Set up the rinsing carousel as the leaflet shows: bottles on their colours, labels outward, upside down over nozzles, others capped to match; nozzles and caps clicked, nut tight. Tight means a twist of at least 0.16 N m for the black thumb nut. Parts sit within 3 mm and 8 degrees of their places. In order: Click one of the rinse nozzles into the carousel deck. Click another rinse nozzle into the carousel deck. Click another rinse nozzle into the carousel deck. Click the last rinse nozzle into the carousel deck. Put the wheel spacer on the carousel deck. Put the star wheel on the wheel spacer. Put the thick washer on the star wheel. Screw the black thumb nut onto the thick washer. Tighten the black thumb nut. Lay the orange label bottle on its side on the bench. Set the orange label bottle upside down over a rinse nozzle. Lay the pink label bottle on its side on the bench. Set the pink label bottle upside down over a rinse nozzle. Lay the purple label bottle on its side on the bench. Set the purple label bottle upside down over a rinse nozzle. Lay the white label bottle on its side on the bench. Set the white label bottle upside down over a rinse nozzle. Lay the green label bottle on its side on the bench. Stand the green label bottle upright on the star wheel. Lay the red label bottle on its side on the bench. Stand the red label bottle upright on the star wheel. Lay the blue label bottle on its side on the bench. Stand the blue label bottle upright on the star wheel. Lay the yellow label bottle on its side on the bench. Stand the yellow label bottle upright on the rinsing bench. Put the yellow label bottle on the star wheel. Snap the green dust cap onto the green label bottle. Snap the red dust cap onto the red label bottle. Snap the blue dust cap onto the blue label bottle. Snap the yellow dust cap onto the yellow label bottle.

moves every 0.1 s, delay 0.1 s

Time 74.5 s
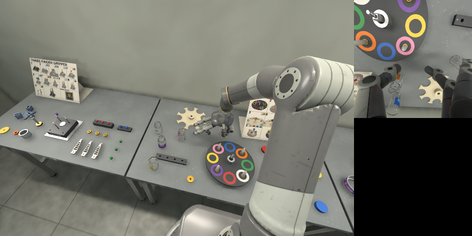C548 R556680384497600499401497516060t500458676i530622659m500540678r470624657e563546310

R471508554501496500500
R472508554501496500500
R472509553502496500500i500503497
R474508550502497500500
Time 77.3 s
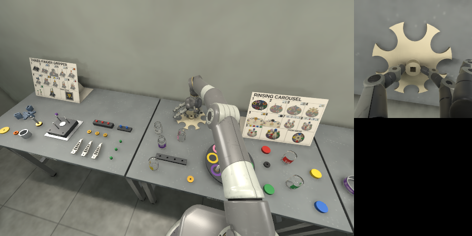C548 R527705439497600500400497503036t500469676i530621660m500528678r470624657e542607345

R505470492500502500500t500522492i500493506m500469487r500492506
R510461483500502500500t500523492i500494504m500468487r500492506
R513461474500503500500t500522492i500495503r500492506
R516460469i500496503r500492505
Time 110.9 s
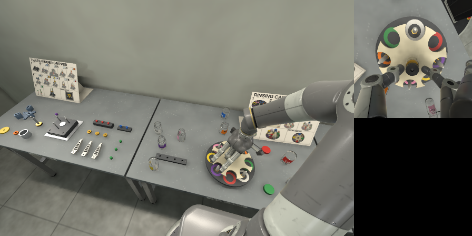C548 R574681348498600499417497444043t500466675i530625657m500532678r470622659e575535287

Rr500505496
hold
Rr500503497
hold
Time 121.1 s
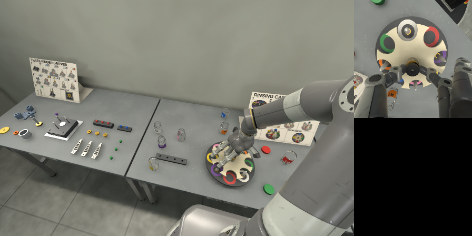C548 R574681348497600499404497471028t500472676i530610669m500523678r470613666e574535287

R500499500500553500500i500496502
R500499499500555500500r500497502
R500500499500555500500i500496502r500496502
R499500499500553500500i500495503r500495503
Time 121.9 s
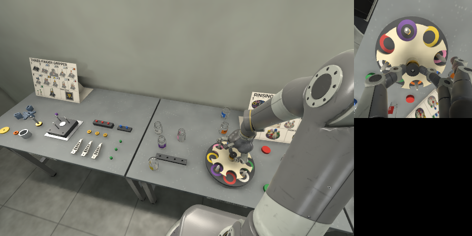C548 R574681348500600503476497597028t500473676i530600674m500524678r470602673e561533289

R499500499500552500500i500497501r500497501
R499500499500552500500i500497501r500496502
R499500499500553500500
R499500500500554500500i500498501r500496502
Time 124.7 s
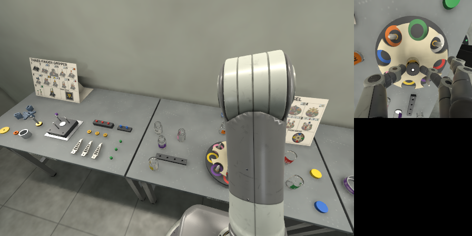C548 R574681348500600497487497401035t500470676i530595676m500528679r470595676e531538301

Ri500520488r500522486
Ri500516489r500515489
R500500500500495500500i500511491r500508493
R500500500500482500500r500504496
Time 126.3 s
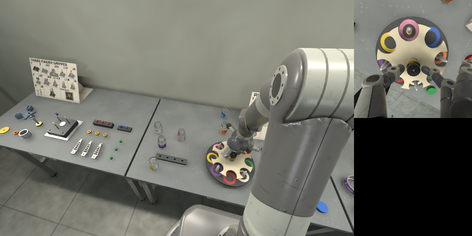C548 R574681348503600502588497547042t500467676i530621660m500532679r470625657e550533293

R501500500499448500500
R501500500500448500500
R501499500500448501500
R500499500500448501500
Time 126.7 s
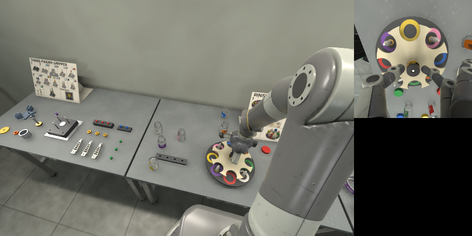C548 R574682348501600503526497597042t500467676i530621660m500532679r470625657e556532291

R500500500500448500500
R500501500500448500500
R500500500500448500500
R501500500500448500500
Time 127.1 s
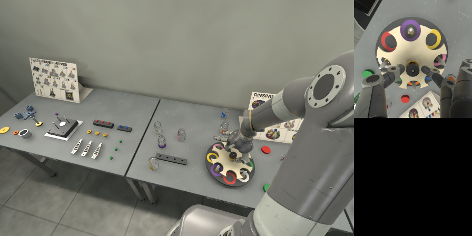C548 R574681348499600502448497585042t500467676i530621660m500532679r470625657e563533289

R501500500500446500500
R500500500500445500500
R500500500500446500500
R500500500500450500500
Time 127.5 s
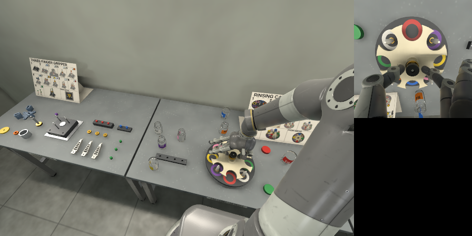C548 R574681348497600501402497518042t500467676i530621660m500532679r470625657e570534288

R500500501500455500500
R500500501500471500500
R500500500500490500500
hold
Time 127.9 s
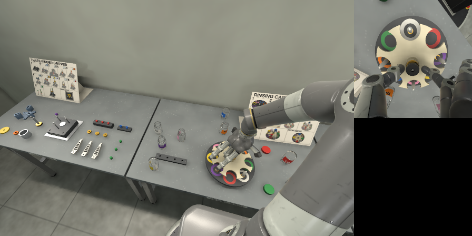C548 R574681348497600499411497455042t500467676i530621660m500532679r470625657e575535287

hold
Rt500505500i500504497m500494500
hold
Rt500505500m500494500
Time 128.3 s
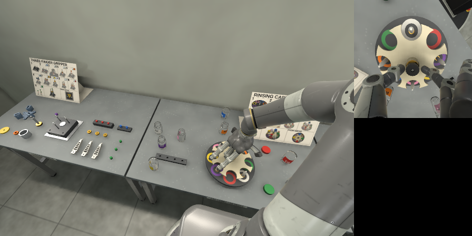C548 R574681348498600499411497454038t500468676i530623659m500530679r470625657e575535287

Rt500505500m500494500
Rt500501500m500494500
Rm500494500
Rt500504499i500499500m500495498r500499501
Rt500508498i500495504m500491496r500496504
Rt500511496i500493506m500487494r500493506
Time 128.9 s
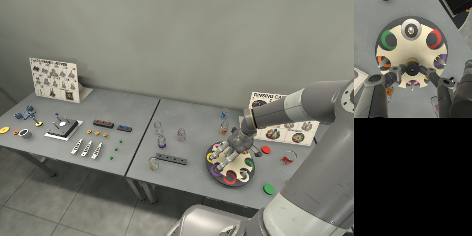C548 R574681348498600499411497454030t500471676i530624657m500524679r470625657e575535287

Rt500510497i500492506r500492507
R500500500500506500500t500510497i500492506m500486495r500490508
R500500500500520500500i500492506r500492506
R500500499500534500500i500492505
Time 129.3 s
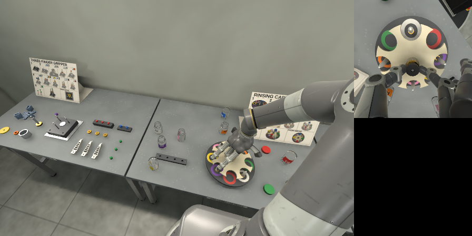C548 R574681348497600499409497458028t500472676i530615664m500523678r470615665e575535287

R500500499500546500500i500492505r500496503
R500499499500553500500i500492505r500497502
R499499499500555500500i500492505
R499500499500554500500i500492505
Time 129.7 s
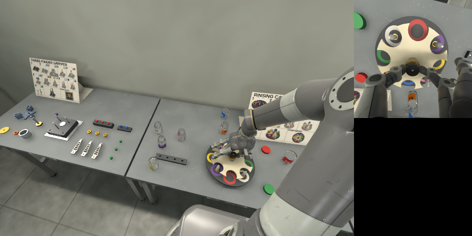C548 R574681348498600501403497522028t500472676i530606670m500523678r470609669e570534288

R499500499500553500500i500491504
R499500499500552500500
R499500499500553501500
R499500499500552501500
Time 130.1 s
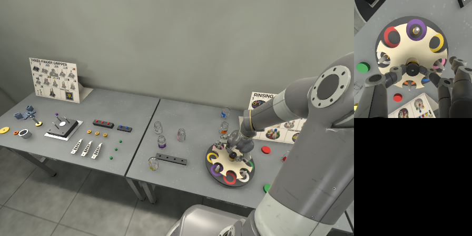C548 R574682348499600503451497587028t500473676i530596675m500523678r470608670e563533289

R499500499500552500500
R499500499500552500500
R499500499500552500500
R499500499500552500500
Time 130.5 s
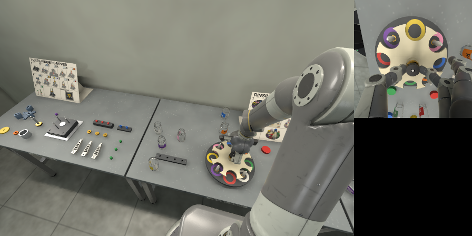C548 R574682348501600503529497596028t500473676i530595676m500524678r470608670e557532291

R498500500500553500500
R498500500500555500500
R499500500500555500500
R499500500500555500500
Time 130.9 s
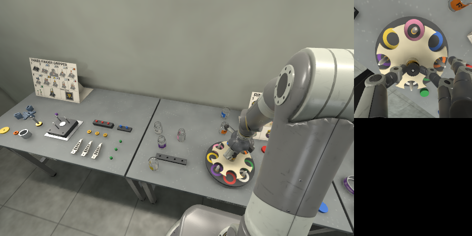C548 R574682348502600501590497543028t500473676i530595676m500524678r470608670e550533293

R499500500500555500500
R499500500500555500500
R499500500500555500500
R499500500500555500500
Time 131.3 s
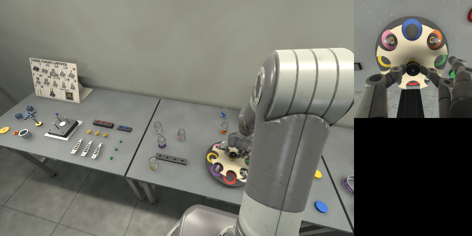C548 R574682348502600499592497460028t500473676i530595676m500524678r470608670e543534296

R499500500500554500500
R499500500500554500500
R500500500500550500500
R500500500500544500500
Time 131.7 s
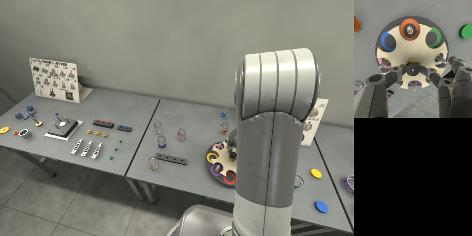C548 R574682348501600498531498405028t500473676i530595676m500524678r470608670e535537299

R500500500500527500500
R500499500500509500500
hold
hold
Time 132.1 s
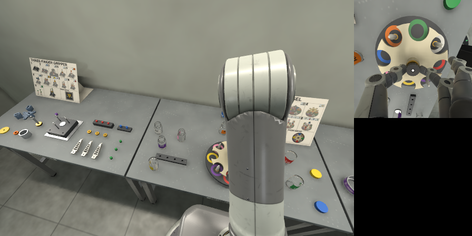C548 R574682348500600498488497401028t500473676i530595676m500524678r470608670e531538301

Rt500505499m500492498
Rt500501500m500499500
Rt500499500m500501500
Rt500497500m500503500
Rt500496500m500503500
Rt500494500i500507497m500506500r500504497
Rt500496500i500518490r500509493
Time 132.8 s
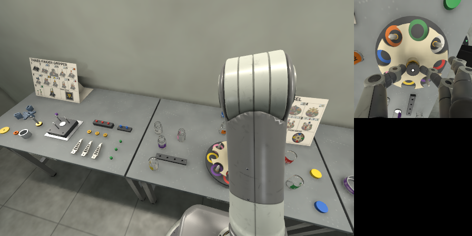C548 R574682348500600498488498401035t500470676i530595676m500527678r470608670e531538301

Ri500520489r500513490
Ri500519487
Ri500513491r500509493
R500500500500493500500i500509493
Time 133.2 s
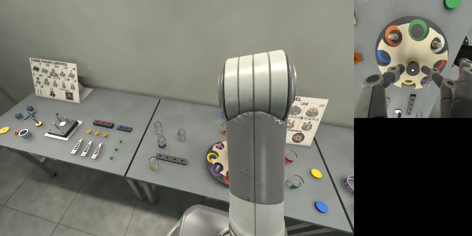C548 R574681348500600498488498401042t500466676i530617663m500532679r470620661e531538301

R500500500500479500500r500503497
R500500499500464500500i500502498
R500500499500453500500r500502498
R500500500500447500500r500505496
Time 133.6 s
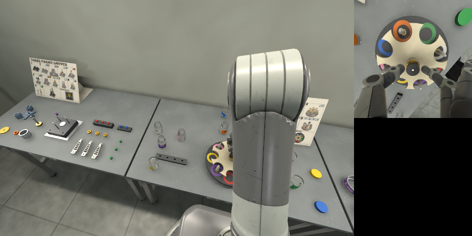C548 R574682348501600498529497404042t500466676i530623658m500532679r470621660e534537300

R499500500500445500500i500503497
R500500500500445500500r500503497
R500499500500446500500
R500500500500446500500
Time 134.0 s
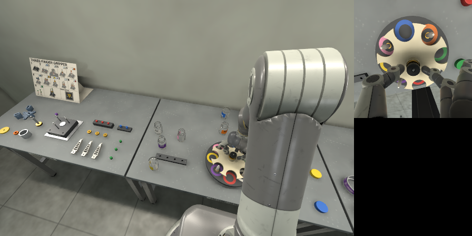C548 R574682348503600499591497458043t500466676i530622659m500532679r470625657e541535297

R500500500500445500500
R500500499500445500500
R500500499500446500500
R500499500500446500500
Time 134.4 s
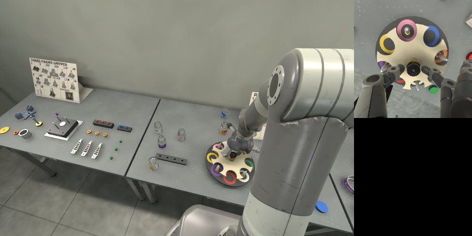C548 R574682348503600501591497541043t500466676i530622659m500532679r470625657e548533294

R500499500499447500500
R501500500499448500500
R501500500500448501500
R500500500500448501500
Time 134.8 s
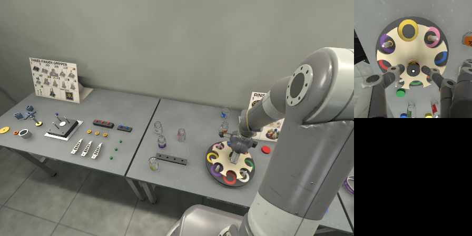C548 R574682348501600502531497595043t500466676i530622659m500532679r470625657e555533291

R500500499500448500500
R500500500500448500500
R501500500500448500500
R501500500500448500500
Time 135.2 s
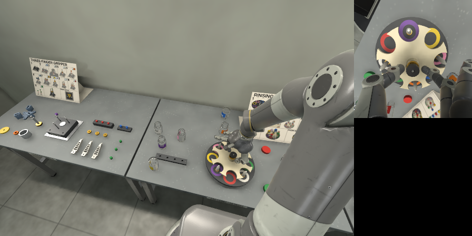C548 R574682348499600502452497588043t500466676i530622659m500532679r470625657e562533289

R500500500500447500500
R500500501500446500500
R500500500500446500500
R500500500499447500500
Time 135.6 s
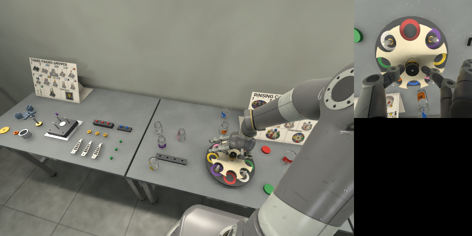C548 R574682348498600501403498523043t500466676i530622659m500532679r470625657e569534288

R500500500500450500500
R500500500500457500500
R500500500500475500500
hold
